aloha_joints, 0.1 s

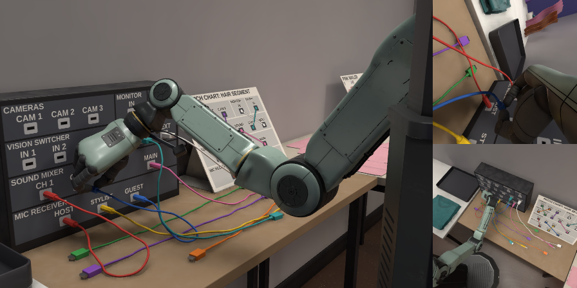R joints -63 29 90 35 -81 -93, 282 660 894, 31 53 -79, -87 50 0, 1, tips 23 41 130, 24 67 132, 8 54 76, -14 52 67. Torso joints 580. Base. Camera -597 243 1205, 96 15 -22, 16 -99 0
[-1.105, 0.505, 1.565, 0.619, -1.413, -1.625, 0.01, 0.023, 0.041, 0.130, 0.024, 0.067, 0.132, 0.008, 0.054, 0.076, -0.014, 0.052, 0.067, 0.580, 0.000, 0.000, 0.000]

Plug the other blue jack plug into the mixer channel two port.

[-1.106, 0.517, 1.544, 0.620, -1.404, -1.631, 0.00, 0.023, 0.048, 0.126, 0.025, 0.060, 0.128, 0.008, 0.054, 0.076, -0.014, 0.052, 0.067, 0.580, 0.000, 0.000, 0.000]
